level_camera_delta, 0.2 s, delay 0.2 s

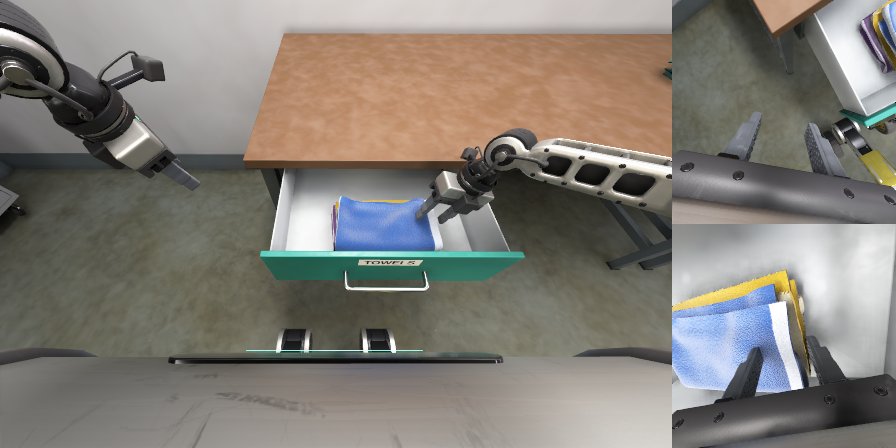R 234 454 307, -29 96 0, 96 29 0, 54. L -274 286 287, 7 97 25, 72 13 -68, 53. Base. Head 0 58. Camera 1178, 0 85 53, 100 0 0

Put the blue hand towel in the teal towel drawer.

R502497500500500499500 L500500500 B500500500 E500500
